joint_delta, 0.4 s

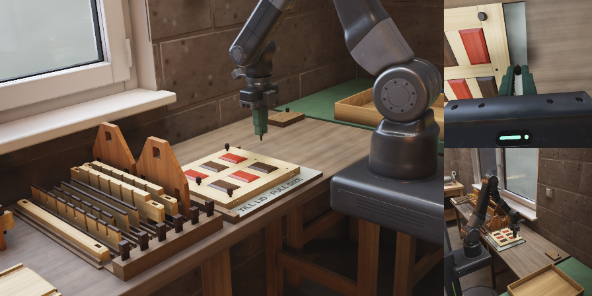R joints -10 37 105 -1 38 11, 470 5 898, 0 -1 -100, -1 -100 1, 11. Torso joints 484. Base. Camera -434 1043 1359, 67 -66 -35, -71 -70 -6

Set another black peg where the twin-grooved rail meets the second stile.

R421505532506464574489
